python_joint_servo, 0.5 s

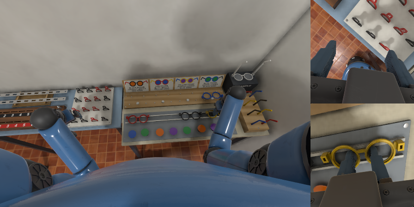R joints 29 6 99 0 -104 -30, 422 -407 20, 0 0 -100, 1 -100 0, 31. L joints 33 -8 136 0 -106 -1, 369 399 155, 32 20 -93, 53 -85 0, 94. Torso joints 699. Base. Camera 95 -5 800, 47 -3 -88, -6 -100 0
right.servo_j([0.510, 0.103, 1.719, 0.000, -1.820, -0.518])
right.gripper.move(0.031)
left.servo_j([0.568, -0.140, 2.382, 0.003, -1.854, -0.009])
left.gripper.move(0.094)
torso.move(0.699)
base.move(0.000, 0.000, 0.000)

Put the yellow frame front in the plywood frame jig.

right.servo_j([0.365, 0.158, 1.749, 0.000, -1.905, -0.374])
right.gripper.move(0.027)
left.servo_j([0.565, -0.139, 2.381, 0.002, -1.854, -0.007])
